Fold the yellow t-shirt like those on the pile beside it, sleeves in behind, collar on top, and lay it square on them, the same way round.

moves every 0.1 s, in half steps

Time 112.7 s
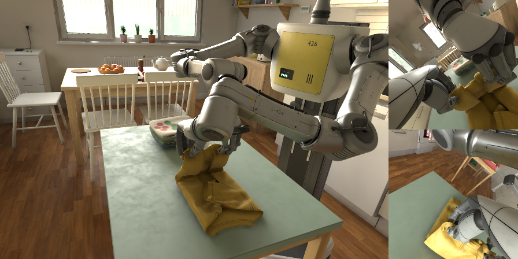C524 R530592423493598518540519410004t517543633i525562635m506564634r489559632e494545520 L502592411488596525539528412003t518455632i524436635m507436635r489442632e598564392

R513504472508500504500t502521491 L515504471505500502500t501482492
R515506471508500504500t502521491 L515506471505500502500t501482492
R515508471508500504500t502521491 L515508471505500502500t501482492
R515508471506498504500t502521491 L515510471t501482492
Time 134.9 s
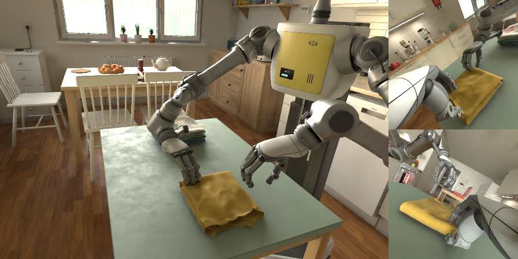C524 R504617415535584458531448421030t515528634i525573635m506573635r489574631e502574537 L547595389486598511598513512042t514478634i525420635m507421635r489420632e660582387

R503500497 L515504529503474509500
R503500497e499496492 L514504527503476508500
L513504525503480508500t500501500i500499500m500499500r500499500
R502500499 L510504522502482506500
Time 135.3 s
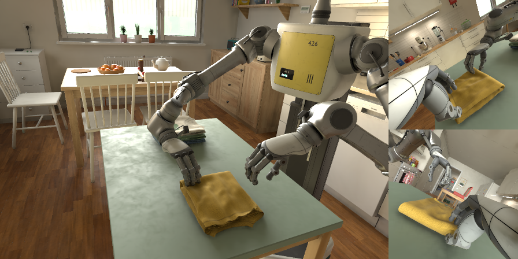C524 R504617414535584458531448421030t515527634i525573635m506573635r489574631e502574536 L550596394478597510594519528042t514479634i525420635m507420635r489420632e663590395

R502500499 L508502516501486504500
L505502513501490504500
L503500508501494502500
L502500506
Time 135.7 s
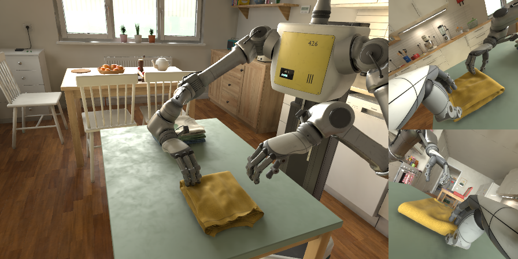C524 R504617414535584458531448421030t515527634i525573635m506573635r489574631e502574536 L550596396475596509592520535043t514479634i525419635m507420635r489419632e664594399

hold
Rt500499500
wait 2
Rt500501500i500499500m500498500r500499500
R503500501498502501500t500505499i500498500m500499500r500495500
R503502501t501515496i499493498m500496498r500494500
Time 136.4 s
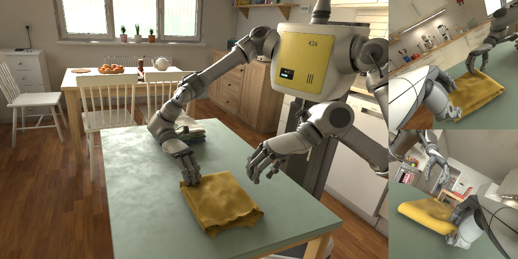C524 R504617414535584458531447421028t515529634i525572635m506572635r489573631e502574536 L550597396475596509592520535043t514479634i525419635m507420635r489419632e664594399

R503502501500500500500t502524493i499488497m500494498r500495500
Rt501519494r500497500
Rt499504499i500497500m500498500r500498500
R501500502503500501500t498498501i500499500r500497500
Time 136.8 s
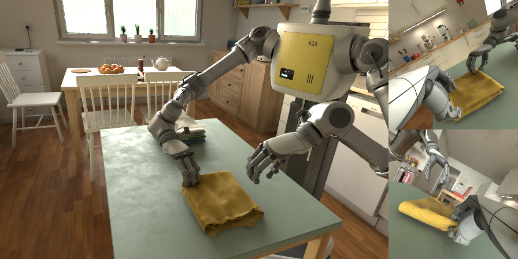C524 R505618414535584458531447421006t518544630i524565634m506568634r489568631e502574536 L550597396475596509592520535043t514479634i525419635m507420635r489419632e664594399

Rt498498501m500499500r500497500
R502500499t499501500m500498500
Rt499502500i500498500r500498500
R503500501t499502500
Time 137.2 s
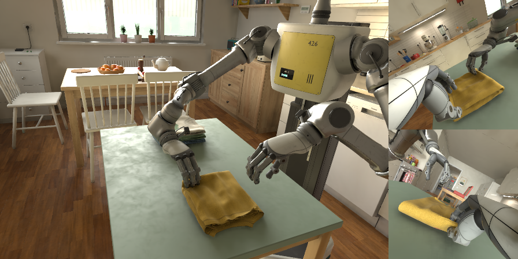C524 R505618413534584459531449420008t517542631i524565634m506567634r489565631e502574535 L550597396475596509592520535043t514479634i525419635m507420635r489419632e664594399

R501502502t499502500m500498500r500498500
R503502501503500501500t499503499i500497499
Rt499503499m500497500r500498500
Rt499504499r500498500
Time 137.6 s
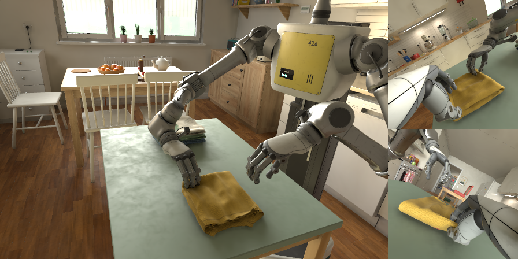C524 R505618413534585460531450419007t517542632i525564634m506566635r489564632e502573535 L550597396475596509592520535043t514479634i525419635m507420635r489419632e664594399

Rt499503499
Rt500504499i499497499
R501500502t500504499
Rt500504499
Rt500504499
Rt500504499m500498499
Rt500504499r500498500
Rt500504499
Rt500504499i500496500
Rt500508497i500494499m500497499
R501496502500502500500t500510496i500492498m500496499 L501498502498498501500
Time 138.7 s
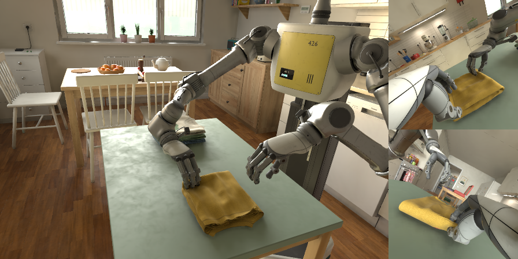C524 R505618413534585460531450419006t517543632i524563635m506565635r489563632e502573535 L550597396475596509592520535043t514479634i525419635m507420635r489419632e664594399

Rt501513495i499491497m500494498r500498499 L501498504
R501494504t500511496i499492497m500495498 L502498506501498502500
R503490503503502501500t500504499i499496499m500497499 L502498506501498502500i500501500
R503488503t500505499 L502498506499496503500
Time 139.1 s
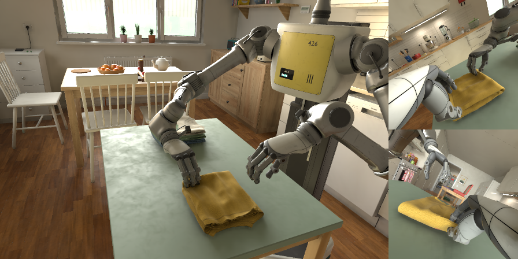C524 R505617414533586460530451418005t517542632i524563635m506565635r489562632e502573536 L550597397474596508591521536043t514479634i525420635m507420635r489419632e664595401

R502486506503504501500t500505499r500498500 L503498508499496503500
R505486507t500506498 L503498509501496502500
R505486507500504500500t500506498m500497499 L502498512501494502500t500499500m500501500r500501500
R505488509500504500500t500506498i500495498 L502500512499494503500
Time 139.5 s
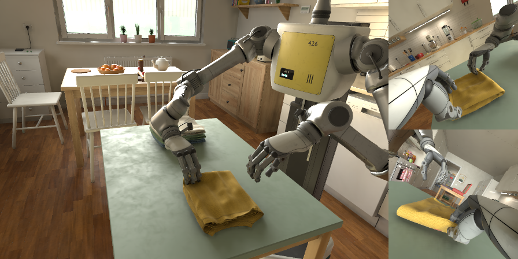C524 R505615414532586460528452417005t517542633i524563635m506564635r489560632e500571538 L551596398472596507589523540042t514479634i525420635m507420635r489419632e664597403

R506490511502506499500t500506498 L502500512499494503500
R508490512502508499500t500506498 L503498514499494503500
R508490512502508499500t500506498 L504498516499492504500
R511494513502508499500t500506498 L504498516499492504500
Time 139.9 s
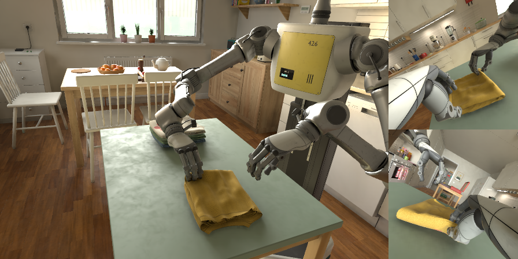C524 R506614416530587460524453415005t517542633i525563635m506564635r489560632e498570542 L551597401470595506586525544042t514478634i525420635m507421635r489420632e664600407

R510494516502510499500t500506498e488486521 L504500516499492504500
R511496517502512499500t500506498 L502500516499494503500
R512496517502512499500t500508498 L502500518499494503500t500499500
R515498518502512499500t500506498 L504500518499492503500i500501500
